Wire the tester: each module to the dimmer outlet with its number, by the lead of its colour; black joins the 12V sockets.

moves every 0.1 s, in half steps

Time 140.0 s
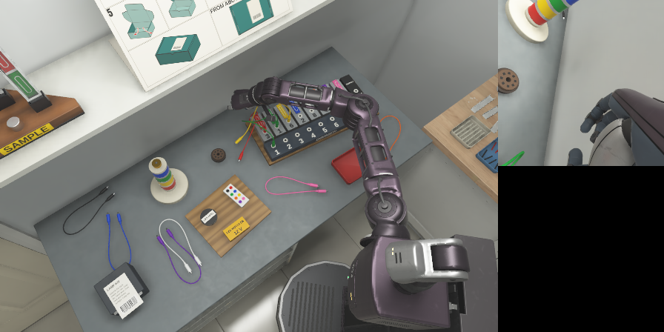C565 R492765427498592539400500494012t514522591i514557592m505536562r491533556l482533550e579723392

hold
hold
hold
hold
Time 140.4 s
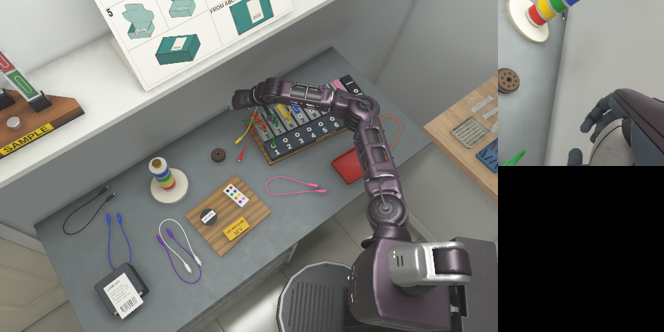C565 R492765427498592539400500494012t514522591i514557592m505536562r491533556l482533550e579723392

hold
hold
hold
hold
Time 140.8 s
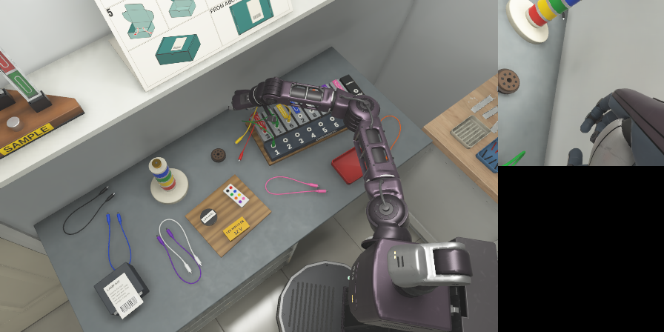C565 R492765427498592539400500494012t514522591i514557592m505536562r491533556l482533550e579723392

R501498497493504500500
R500496493484508500500
R498496485466518501500
R500504477453524502500
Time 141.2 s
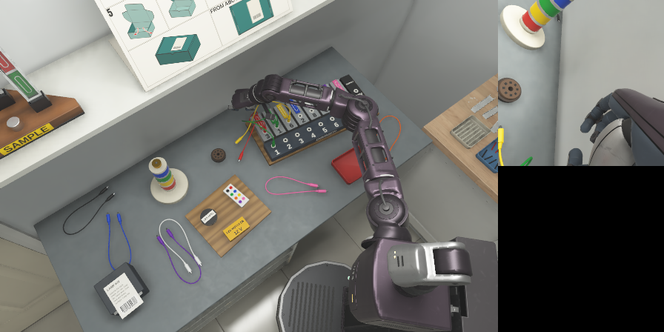C565 R492765425500597525400499502012t514522591i514557592m505536562r491533556l482533550e578723392

R500528468444530503500
R503556461440530505500
R502594460442530508500
R504622463446528511500
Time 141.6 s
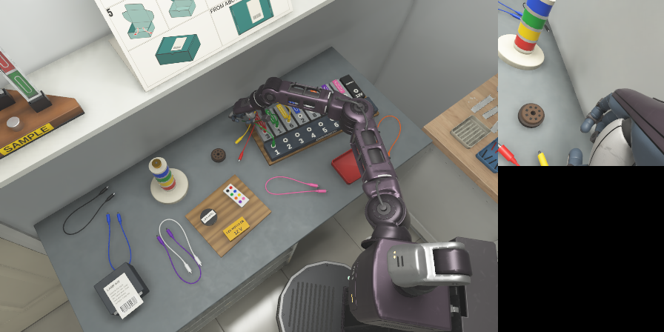C565 R492778417497599488402500521012t514522591i514557592m505536562r491533556l482533550e577726391

R504642472455524510500
R504642484462520511500
R502614492475514508500
R501578495485510506500
